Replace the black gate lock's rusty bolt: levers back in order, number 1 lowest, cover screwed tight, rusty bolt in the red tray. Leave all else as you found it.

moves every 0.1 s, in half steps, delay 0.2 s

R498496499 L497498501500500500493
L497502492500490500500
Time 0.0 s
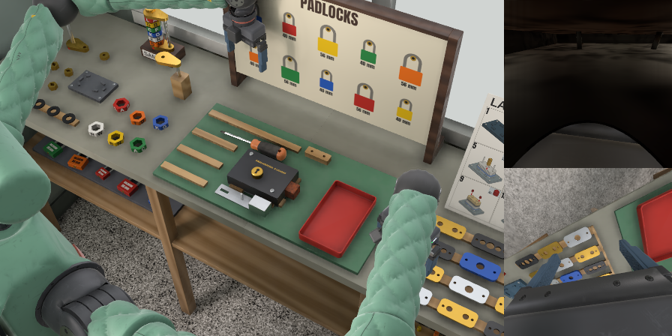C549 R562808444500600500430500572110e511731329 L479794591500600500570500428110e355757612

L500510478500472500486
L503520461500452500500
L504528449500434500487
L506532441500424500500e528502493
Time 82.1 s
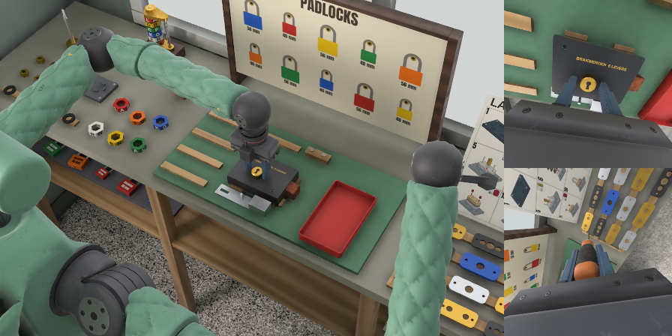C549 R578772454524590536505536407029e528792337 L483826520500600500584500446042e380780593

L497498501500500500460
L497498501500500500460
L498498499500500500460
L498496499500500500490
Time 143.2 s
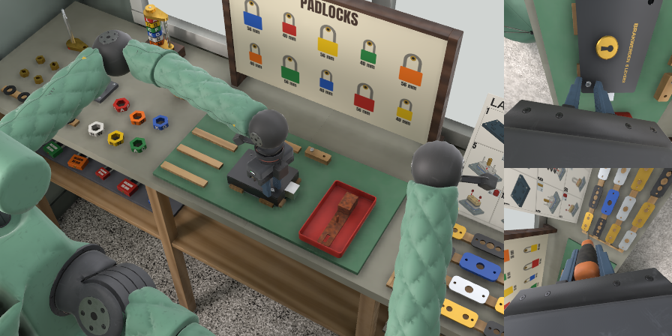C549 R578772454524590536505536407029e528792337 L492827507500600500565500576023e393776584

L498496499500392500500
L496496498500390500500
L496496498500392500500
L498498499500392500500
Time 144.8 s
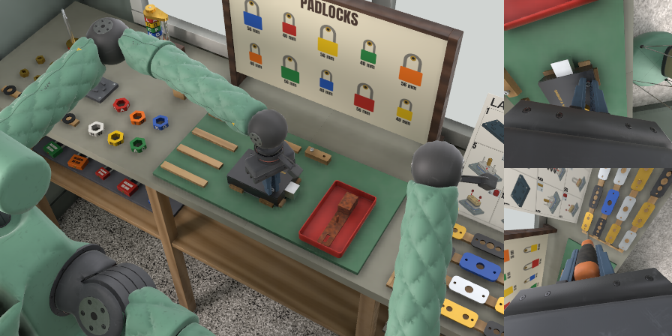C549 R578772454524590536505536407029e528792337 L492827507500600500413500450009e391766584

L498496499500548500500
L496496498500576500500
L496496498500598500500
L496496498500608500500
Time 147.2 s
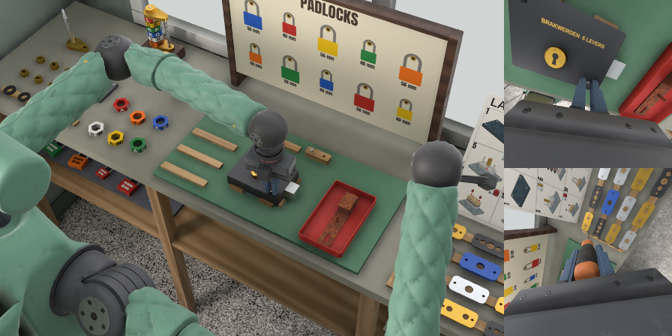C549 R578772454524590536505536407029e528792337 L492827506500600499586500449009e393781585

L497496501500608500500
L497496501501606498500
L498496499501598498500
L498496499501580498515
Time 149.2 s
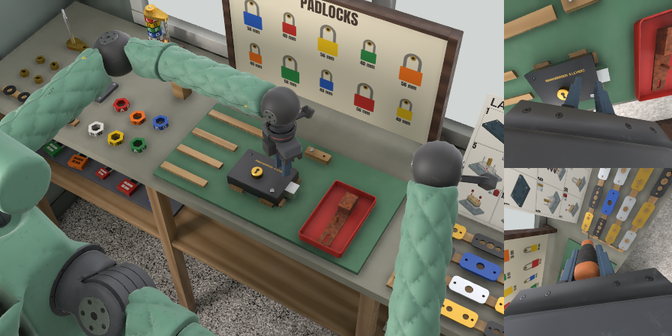C549 R578772454524590536505536407029e528792337 L500820517500600499554499416024e393777584

L528500540501398498500
L525500541500396500500
L525498541500396500500
L528498540501398498500
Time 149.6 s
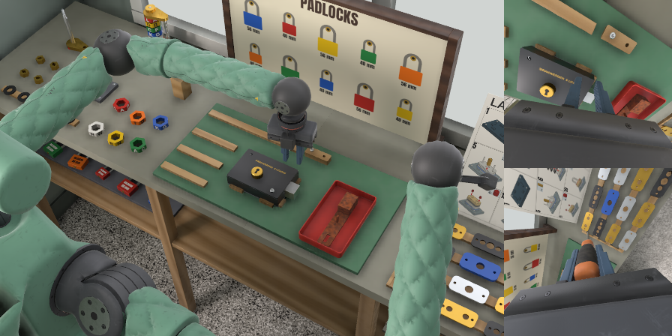C549 R578772454524590536505536407029e528792337 L507820526500600500597500476024e394775583

L528498540501398498500
L526500539500400500500
L524500538500400500500
L523502535500406500500
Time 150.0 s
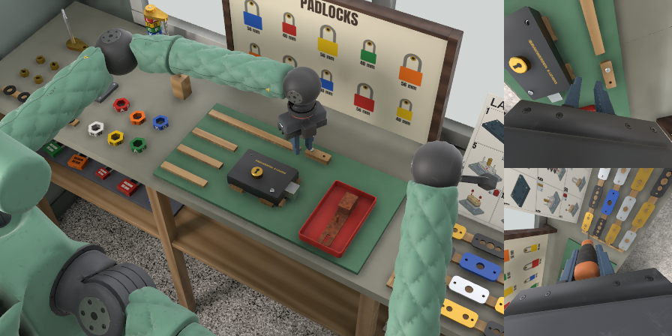C549 R578772454524590536505536407029e528792337 L513821535500600500587500550024e395774582

L521506530501420498500
L513518519501448498500
L504526506500476500500
L499518502
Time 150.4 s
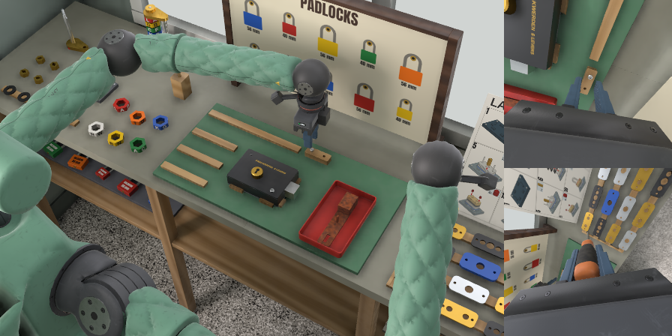C549 R578772454524590536505536407029e528792337 L519823542500600499539500592024e397773581

hold
hold
hold
hold
hold
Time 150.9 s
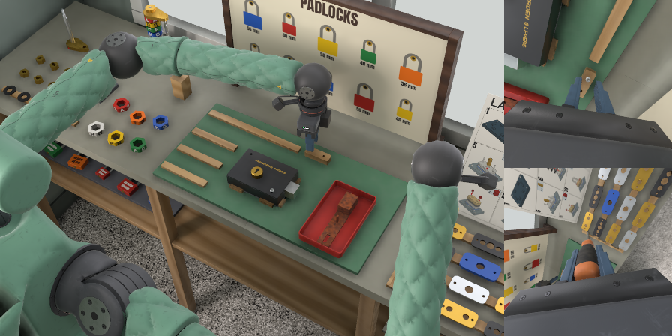C549 R578772454524590536505536407029e528792337 L519826542500600499534501594024e398775580

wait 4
L496510498503500499500
L498520499
L498522499
L498516499
L496508498
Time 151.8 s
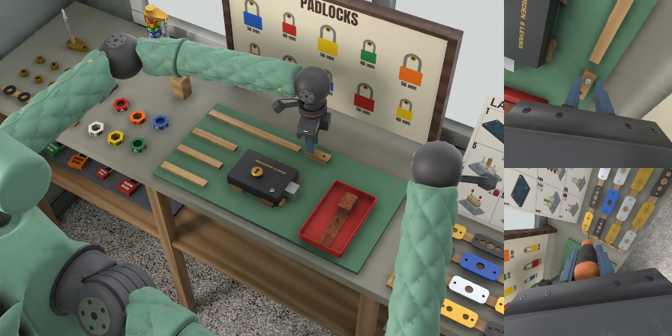C549 R578772454524590536505536407029e528792337 L519829542500600501534499594024e398776580

hold
hold
L498496499500500500476
hold
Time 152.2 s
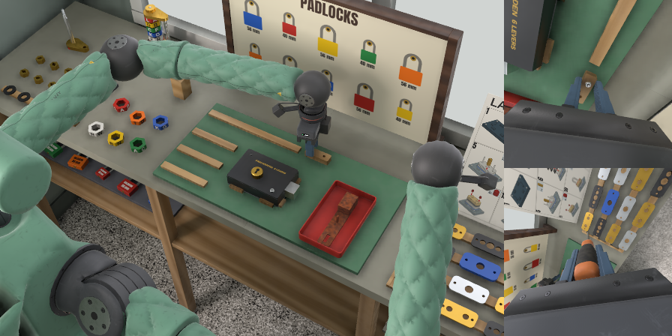C549 R578772454524590536505536407029e528792337 L519831542500600500534500594024e398778581

hold
hold
hold
hold
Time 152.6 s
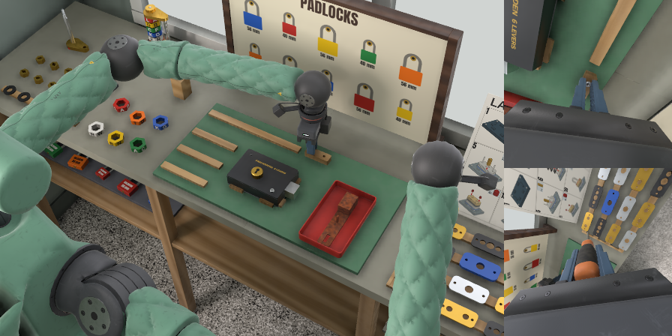C549 R578772454524590536505536407029e528792337 L519831542500600500534500594009e398778580

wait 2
L497482501
L497464501
L495452497500496500500
L490452498500490500500
L479454497501466498500
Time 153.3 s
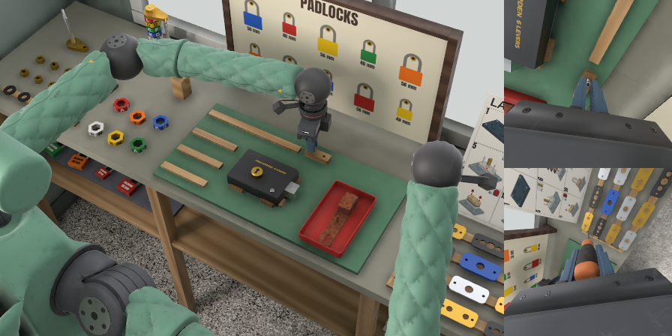C549 R578772454524590536505536407029e528792337 L519828543500600500534500594009e398776580

L466464497500438500500
L454478494500422500500
L451490492498414499500
L448496493498406499500
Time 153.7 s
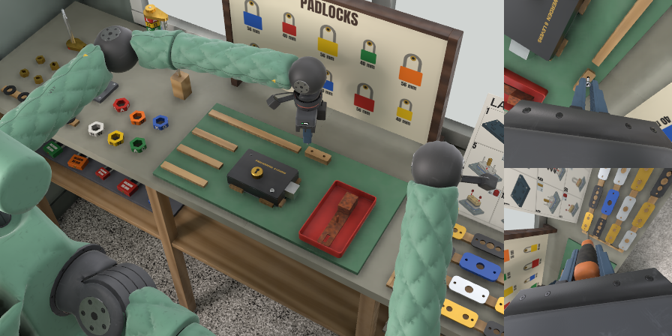C549 R578772454524590536505536407029e528792337 L515820542500600501509499600009e395771582

L448498493500402500500
L446498492500402500500
L444498491500398500500
L443496493498396499500
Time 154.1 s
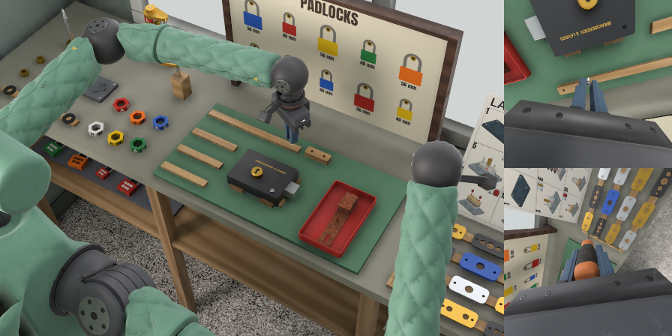C549 R578772454524590536505536407029e528792337 L505819541501600501444500583009e387768588

L445496494497400501500
L444496491497400501500
L444498491500398500500
L448498493500404500500
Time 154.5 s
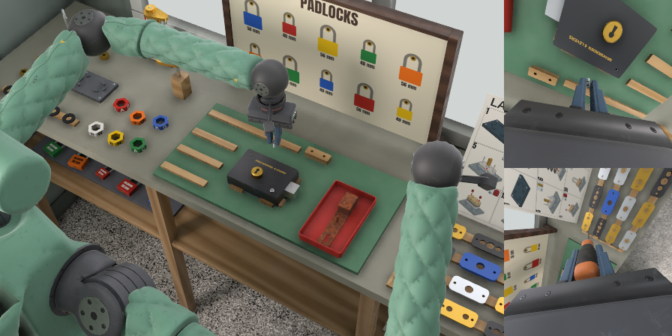C549 R578772454524590536505536407029e528792337 L493819539501600500403501523009e378765592

L452498493500412500500
L462504495499432502500
L477510498499460502500
L487508498500482500500
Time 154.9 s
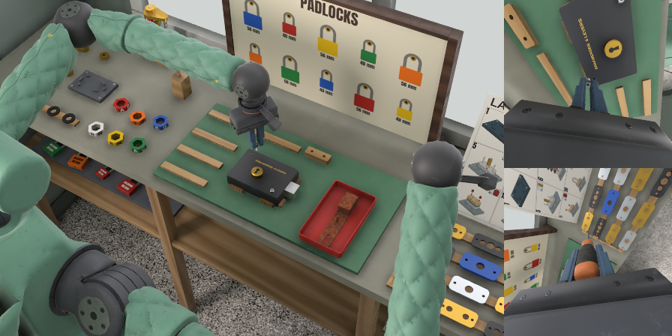C549 R578772454524590536505536407029e528792337 L484819538501600501408501460009e369761596

hold
hold
hold
hold
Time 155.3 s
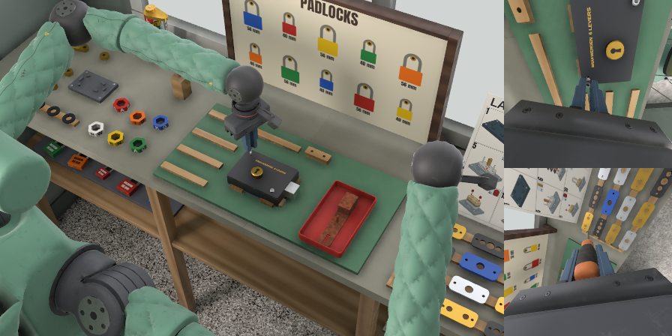C549 R578772454524590536505536407029e528792337 L480821537500600501422501438009e368761597

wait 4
L498502499498498499500
L499506502
L497506501
L498502499
L498502499
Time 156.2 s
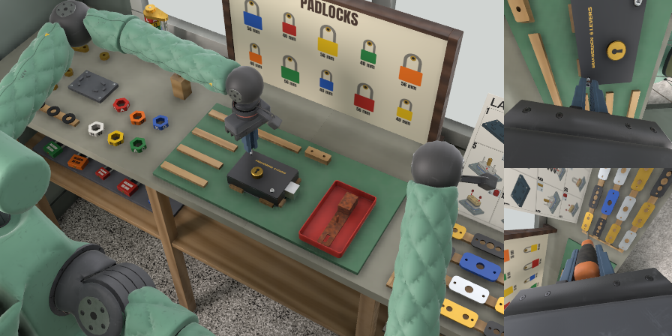C549 R578772454524590536505536407029e528792337 L480822538500600500422500437009e367762597

L498504499
L496504498
L496502498
hold
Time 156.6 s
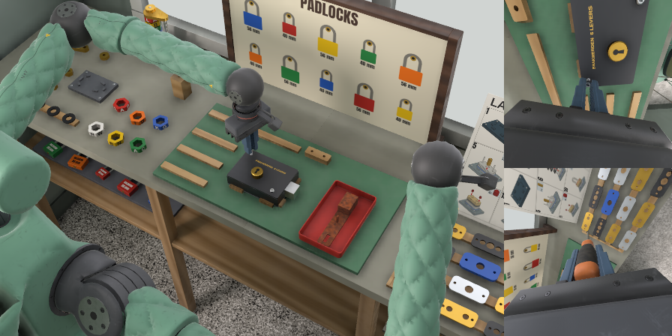C549 R578772454524590536505536407029e528792337 L480823538500600500422500437009e368762597

hold
hold
L498502499
L498506499
L498508499
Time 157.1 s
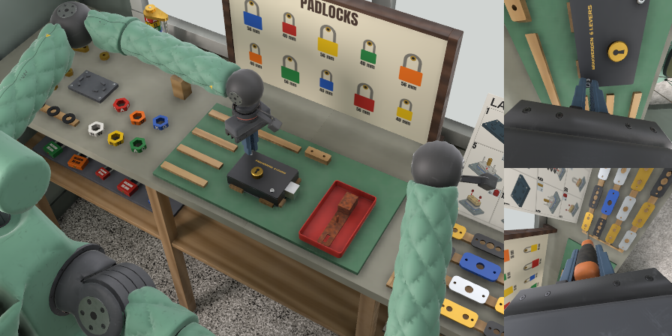C549 R578772454524590536505536407029e528792337 L480824538500600500422500437009e368763597

L498506499
L496506498
L496506500
hold
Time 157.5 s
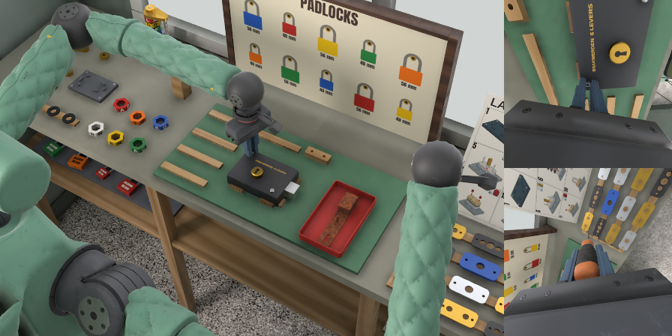C549 R578772454524590536505536407029e528792337 L480826538500600500422500437009e368764597

hold
L497500501500526500500
L497500501500554500500
L497500501500580500500
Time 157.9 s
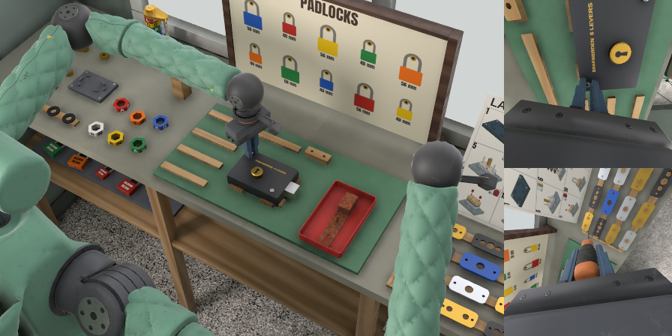C549 R578772454524590536505536407029e528792337 L480827538501600500421500439009e368764597

L497500501500600500500
L497500501500608500500
L497500501500612500500
L497500501501612498500
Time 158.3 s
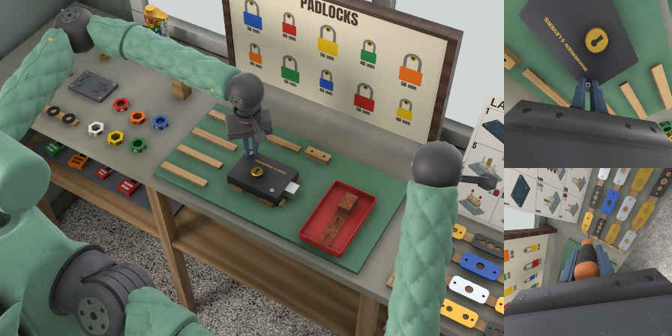C549 R578772454524590536505536407029e528792337 L480827538500600499400500497009e368768598

L497500501501612498500
L497500501501612498500
L497500501501612498500
L497500501500612500500e513514495
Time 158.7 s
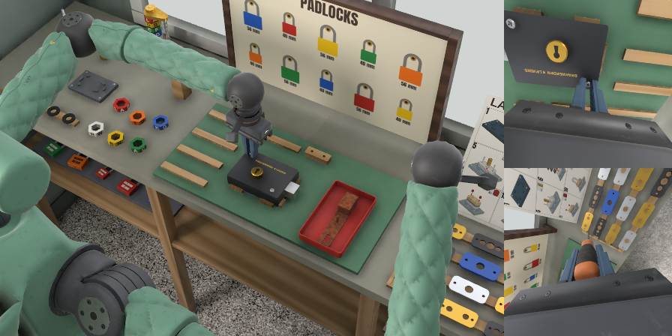C549 R578772454524590536505536407029e528792337 L480827538500600499429501571009e368772598

L497500501500610500500
L497500501501612498500
L497500501501610498500
L498500499500612500500
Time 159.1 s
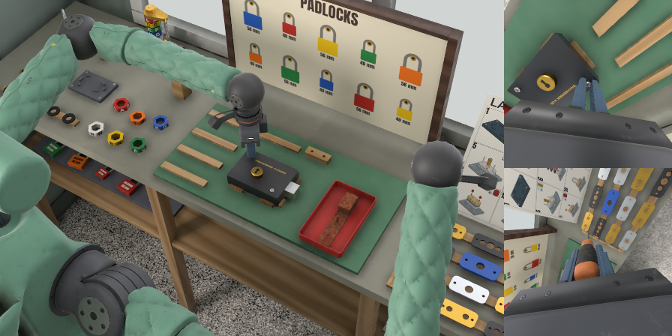C549 R578772454524590536505536407029e528793337 L480827538500600499504501600009e369774598

L498500499500610500500
L498500499501610498500
L498500499501608498500
L498500499500608500500
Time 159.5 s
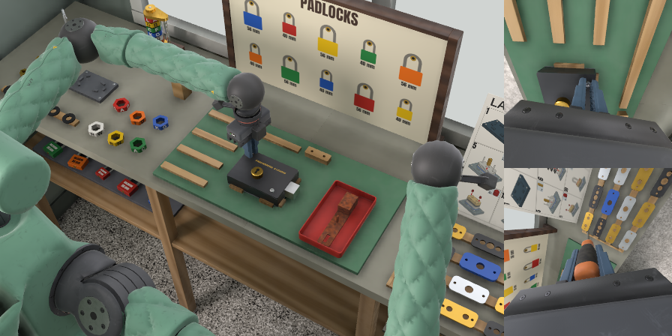C549 R578772454524590536505536407029e528792337 L480827538500600500576500565009e369777599

L498500499500612500500
L498500499500612500500
L498500499500610500500e508510497
L498500499500608500500
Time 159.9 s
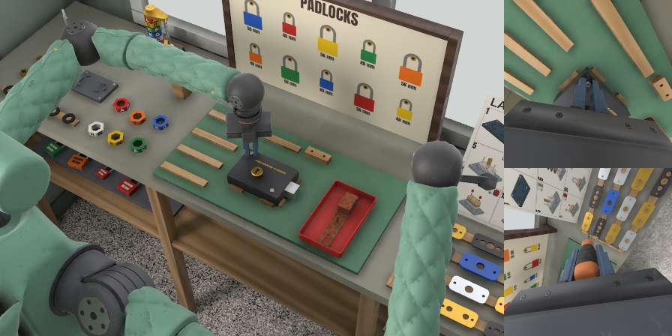C549 R578772454524590536505536407029e528793337 L480827538500600500599500489009e369779599

L498500499500610500500
L498500499500610500500
L498500499500610500500
L496500498500608500500
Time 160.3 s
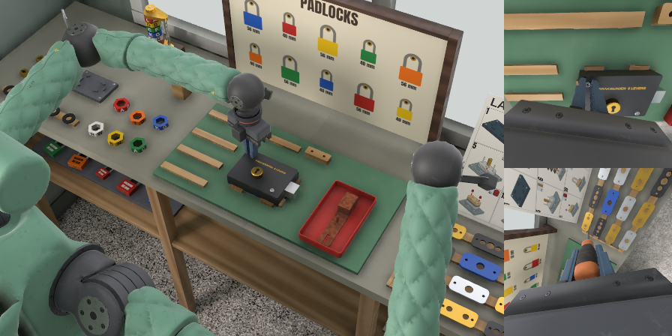C549 R578772454524590536505536407029e528792337 L480827538500600500560500420009e369780599

L496500498500596500500
L496500498500574500514
L496500498500544500500
hold
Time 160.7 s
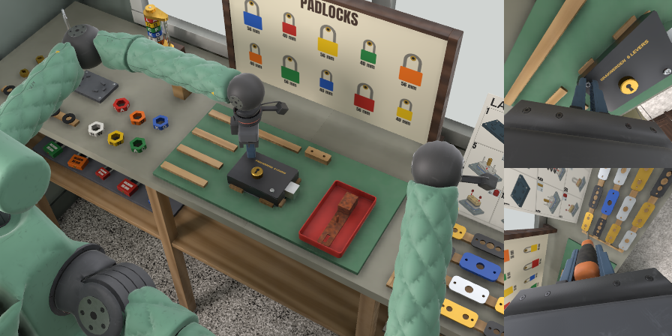C549 R578772454524590536505536407029e528792337 L480827538500600500491500400009e369782599

L497498501500504500500
hold
hold
L498496499500474500500
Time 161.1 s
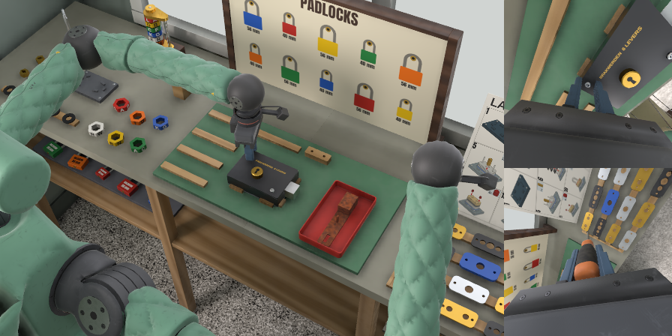C549 R578772454524590536505536407029e528792337 L480827538500600500477500403023e369783599

L498494499500444500500
L498494499500418500500
L497496501500402500500e509494495
L497498501500394500500
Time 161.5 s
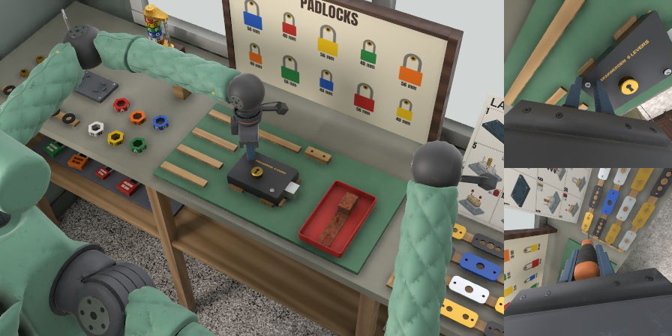C549 R578772454524590536505536407029e528792337 L480827538500600500505500400023e370782599

L498496499501388498500
L498496499501390498500
L498496499498392499500
L498496499498390499500
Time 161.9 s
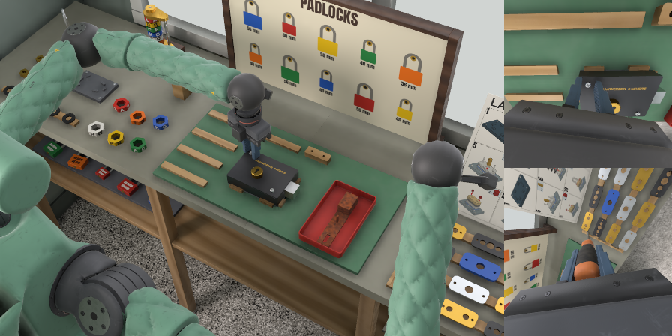C549 R578772454524590536505536407029e528793337 L480827538500600500575500434023e369780599

L496496498500392500500
L496498498500392500500
L498498499500388500500e509490495
L497498501500388500500
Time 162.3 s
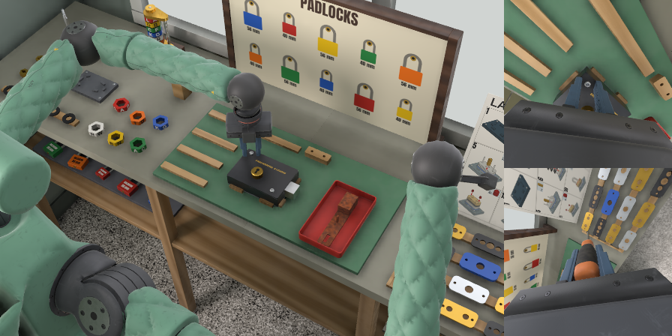C549 R578772454524590536505536407029e528793337 L480827538500600500600500509023e369779599

L497496501500390500500
L496498498500392500500
L498496499500392500500
L498496499500392500500
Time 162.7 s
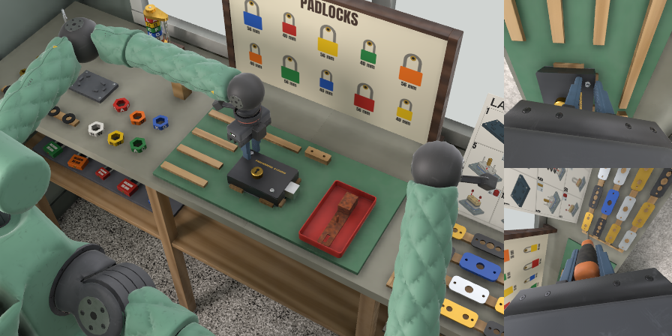C549 R578772454524590536505536407029e528793337 L480827538500600500561500580023e369776599

L497496501500390500500
L496496498500392500500
L496498498500390500500
L498498499500392500500e510484494
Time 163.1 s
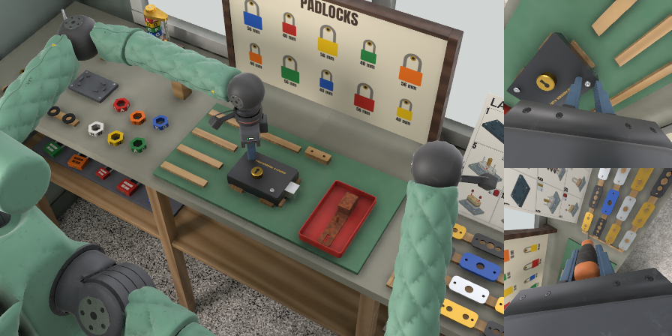C549 R578772454524590536505536407029e528792337 L480827538500600500495500600023e369774598

L498496499500390500500
L498496499500390500500
L496498500500392500500
L497498501500390500500
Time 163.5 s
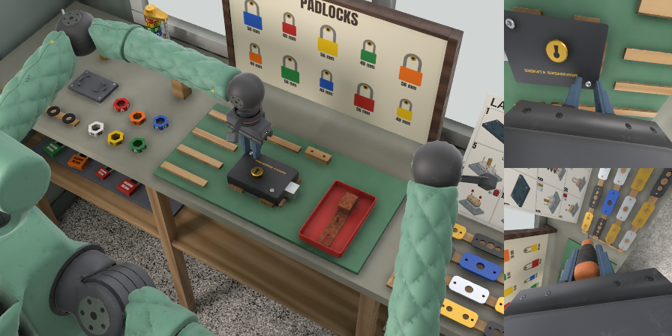C549 R578772454524590536505536407029e528793337 L480827538500600500417500556023e368770598

L498496499500390500500
L498496499500392500500
L496496498500408500500
L496496498500428500476
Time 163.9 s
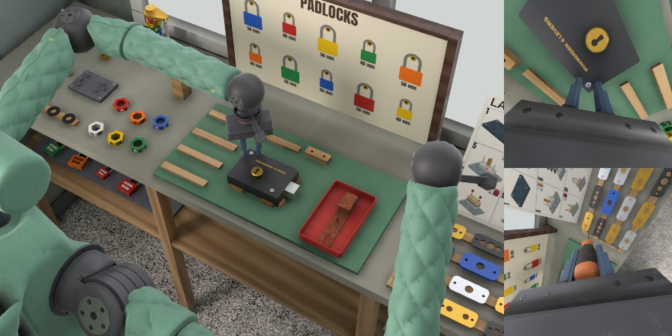C549 R578772454524590536505536407029e528792337 L480827538500600500403500477023e368767598

L498496499500454500500
hold
L497498501
hold
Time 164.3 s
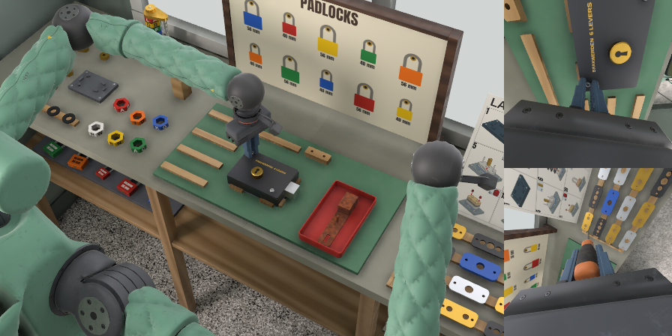C549 R578772454524590536505536407029e528793337 L480827538500600500422500437009e368765597

L497498501500522500500
L497498501500548500500
L497498501500576500500
L497498501500596500500
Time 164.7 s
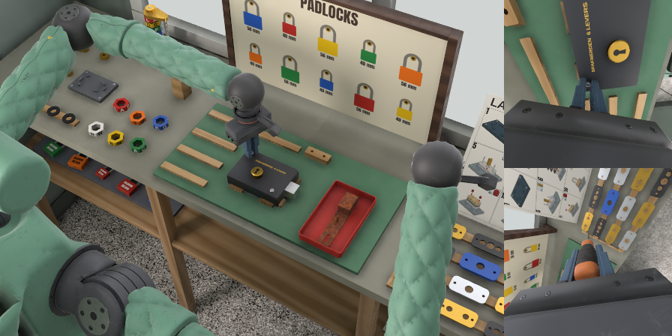C549 R578772454524590536505536407029e528792337 L480827538500600500416500446009e368765597

L497498501501606498500
L497498501501608498500
L497498501500610500500
L497498501500610500500
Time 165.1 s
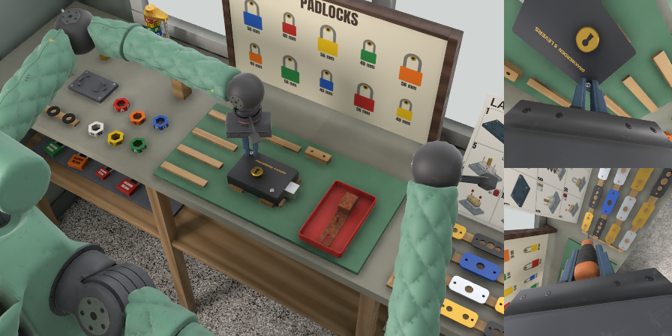C549 R578772454524590536505536407029e528792337 L480827538500600500401500514009e368769598

L498498499501610498500e513514495
L498498499501610498500
L498498499501610498500
L497498501500610500500
